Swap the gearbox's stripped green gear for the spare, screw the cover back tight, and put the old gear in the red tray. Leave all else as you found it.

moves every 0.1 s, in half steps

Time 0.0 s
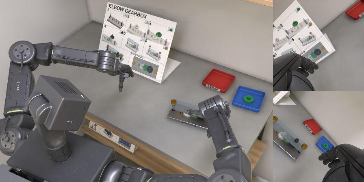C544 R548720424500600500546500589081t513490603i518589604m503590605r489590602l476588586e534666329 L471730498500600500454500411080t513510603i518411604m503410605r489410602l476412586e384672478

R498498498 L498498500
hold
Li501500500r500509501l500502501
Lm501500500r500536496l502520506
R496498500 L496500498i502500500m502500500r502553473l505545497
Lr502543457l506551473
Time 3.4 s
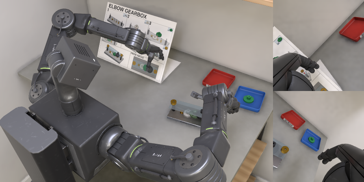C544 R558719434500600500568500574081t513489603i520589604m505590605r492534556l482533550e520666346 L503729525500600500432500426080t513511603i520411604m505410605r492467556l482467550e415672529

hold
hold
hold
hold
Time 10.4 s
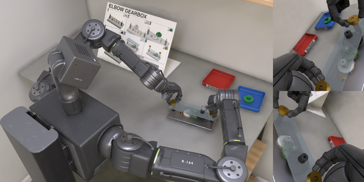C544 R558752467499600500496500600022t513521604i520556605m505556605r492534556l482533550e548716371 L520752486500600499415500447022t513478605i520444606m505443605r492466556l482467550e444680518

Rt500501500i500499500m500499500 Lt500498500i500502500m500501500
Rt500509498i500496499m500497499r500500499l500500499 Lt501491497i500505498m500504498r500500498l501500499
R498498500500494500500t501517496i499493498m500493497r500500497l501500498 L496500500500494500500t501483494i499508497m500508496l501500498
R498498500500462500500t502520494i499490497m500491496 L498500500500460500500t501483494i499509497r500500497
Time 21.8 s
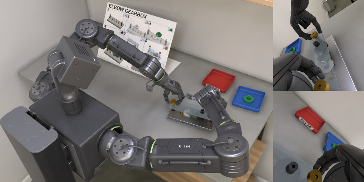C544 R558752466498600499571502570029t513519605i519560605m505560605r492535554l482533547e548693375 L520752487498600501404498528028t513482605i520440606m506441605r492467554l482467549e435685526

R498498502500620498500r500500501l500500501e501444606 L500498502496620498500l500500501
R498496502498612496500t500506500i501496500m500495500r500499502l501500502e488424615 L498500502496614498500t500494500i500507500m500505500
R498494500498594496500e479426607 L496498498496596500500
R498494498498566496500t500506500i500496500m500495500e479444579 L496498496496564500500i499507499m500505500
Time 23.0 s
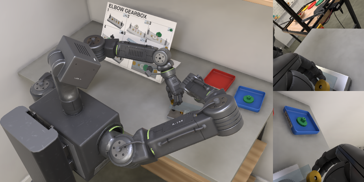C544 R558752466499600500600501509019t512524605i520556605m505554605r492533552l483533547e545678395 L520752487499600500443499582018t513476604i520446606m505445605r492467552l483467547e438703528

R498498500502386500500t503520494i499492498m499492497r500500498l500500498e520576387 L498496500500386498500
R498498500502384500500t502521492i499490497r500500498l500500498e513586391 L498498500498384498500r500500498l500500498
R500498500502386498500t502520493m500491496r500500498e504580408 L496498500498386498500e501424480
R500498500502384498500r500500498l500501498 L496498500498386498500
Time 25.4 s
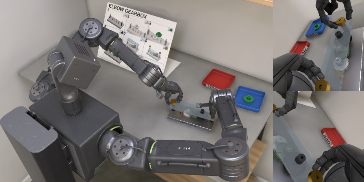C544 R558752466499600498525502597027t513519604i520559605m505559605r492533552l482533547e547694371 L520752487499600500404499474028t513481605i520440606m505441605r492467552l482467547e440680521

R500496502502622498500t500500501 L498498502498622498500l500500502
R500496502502618496500r500500502l500500501e510478561 L500496502498616498500r500500502
R498496502502618496500l500500501e506462585 L502496500496616498500l500500501e491614538
R496496502500620496500t500501500m500501501l500500501e499440610 L500498500496620498500t500499500i500501500
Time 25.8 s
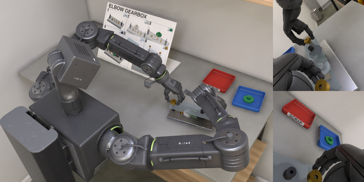C544 R558752466498600500584502554028t513519605i520559605m505559605r492534555l482533549e549691379 L520752487498600502411498546028t513481605i520440606m505440605r492466555l482467549e435690528

R498496502498612496500t500506500i499496501m500496501e488428615 L498500502494612498500t500494500i500506500m500505500
R498496500498592496500i499496500e479428605 L496498500494594498500
R498496498498562498500t500505500i500495500m500494500e479446575 L496496496496562498500t500494500i500504500m500505500
R498496498498532498500t500500499i500498500m500494500 L496498496t500499500m500501500
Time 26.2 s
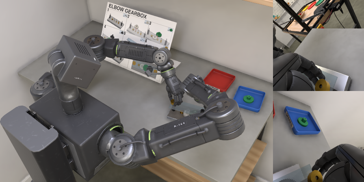C544 R558752467499600501600501502021t513523605i520556606m505557606r492534555l482533550e546680396 L520752487500600500449500586021t513477605i520443606m505444605r492466555l482467550e439705527

Rt501507498i500497499m500497498 L496498498500510500500t500491497i499507498m500504498r500500499
Rt502515496i499493498m500495497r500500498l500500498 Lt501482494i499509497m500507497r500500497l500500498
R498496500t502521494i498491497m500492496 Lt502477492i499511497m500509496l501500498
Rt502516495i498493498m500494497r500500497l501500498 Lt502479492
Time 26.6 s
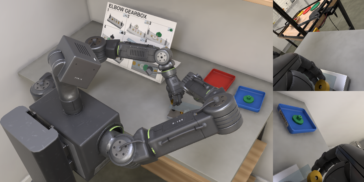C544 R558752467499600500600501493019t512523605i520555605m505555605r492534554l482533549e545678399 L520752487500600500456500590018t513476604i520445605m505445605r492466554l482467549e440705527

R498496500500474500500l501501498e497490484 L498498500500472500500t502479492m499510496r500500498l501500498
R498496500502430500500t503518494i499492497m500493497r500500498 L498498500502430500500i498511496r500500498
R496496500502398500500t503520493i499491497m500492497r500500498l500500498e514540403 L498498500502398500500r500500498l500500498
R498496500502384500500t502522493i499490497m500491497r500500498l500500498e520578383 L498498498500386498500
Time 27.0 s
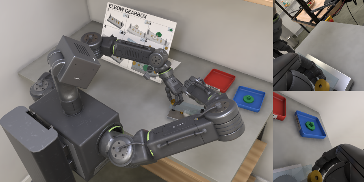C544 R558752467499600500596501527018t513525604i520556605m505555605r492534551l483533546e546680390 L520752487499600501428499570017t513475604i521445605m505445605r492466551l483467546e436700529

R500496500502384498500t502520493i498489497r500500498e513588391 L498498498498386498500r500500498l500500498
R500496500502386498500m500490496r500500498l500500498e504578408 L496498500498386498500e505428478
R498498500502386498500r500501498l500501498 L496498500498384500500
R498498500502382500500 L498498502500380498500i498510497r499499498l500499499
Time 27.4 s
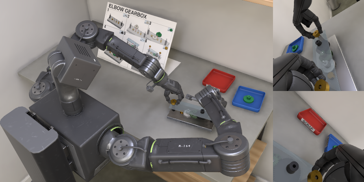C544 R558752466499600499554501584018t513525604i520556605m505555605r492534549l482534544e548693373 L520752487499600500400499506017t512476604i521446605m504445605r492467549l482467544e435685526

R498498500502378500500 L498496502500376498500
R498496500502374500500 L498496500502374498500e568476438
R498496500502374500500r499501499l500501500 L498498500502372500500e578464415
R496498502502374502500 L498498502502372500500
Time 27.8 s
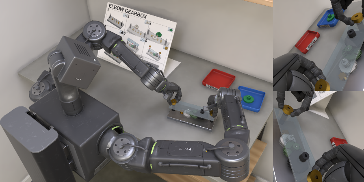C544 R558752466501600499480502598018t514525604i520556605m505555605r492535548l482535543e548697373 L520752487500600499425499434017t513476604i521445605m504446604r491466548l482466544e446681516

R496498502502372502500 L498498502502372500500t502479493i498511497m501508497r500499499l500499499e575466393
R494498502502372502500e513508599 L496498502502374502500e571452368
R494496502502384502500t500513496i499492498m500494498 L496498500502386502500t501485496i498506498m500505498r500499500e559450360
R494496500500420502500t500503499i500498499m500498499 L496496500502420500500t500496499i500501500m499501500r500500501l500501501e539472398
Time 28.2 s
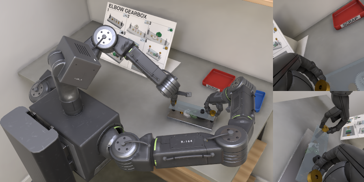C544 R559752467501600500423500563018t514525604i520556606m505555605r491535547l482535543e551699388 L520752487500600499483499401018t512477604i521447605m506446604r491465547l482465543e458673495

R494496500498464502500t500499500i500501500m500501500 L496496500502464500500t501500500i500499500m499499500r500501501
R494496500498512500500t500499500i500501500m500501500e498492496 L494498500500510500500t501501500i500498500m499498500r500501500e498500504
R494496500498550500500t500498500i500502500m500502500 L494498500500548500500t501501500i500497500m500498500e483510549
R496498500498584500500t500498500i500503500m500502500 L496500498500584500500t501501499i500497500m500497500e464526594
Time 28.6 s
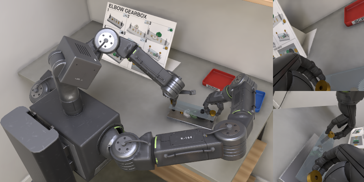C544 R558752467500600500416500554023t514522605i520558606m505557605r491535547l482535543e551698389 L520752487500600500496500400023t513480605i521444605m504444605r492466548l481466544e458672493

R496498500500610500500t501498500m500503500 L498500498500610500500t500502499i500497500e448544621
R496498500500622500500m500501500 L498500500498624500500
R496496500502626500500t500498500m500501500r500500501l500499502 L496498500498626498500t500501500i500498500m500499500r500500502l501500501
R494496500502622500500t499498500i500499500r501498503l500499503 L496498500498622498500r500500505l501502502
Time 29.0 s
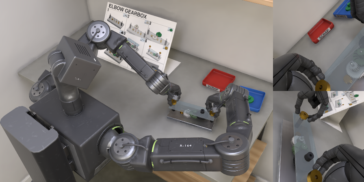C544 R558752466500600498472502596027t514520605i520561606m505560605r491535548l482535543e548696375 L520752487499600500431499427027t513481604i521441605m504442605r492466548l482466544e448677512

R494496500502618500500r500499505l501498504e490490467 L496498498500620498500m501499501r500500504l501501504
R494496502502620498500t499499500r500499503l500499503 L496498500498622500500i499500500
R498496502502624498500t499500500r500500502l500500502 L496498500498624500500r500500502
R498494504502622496500r500500502l500500501 L498498502498622498500l500500502
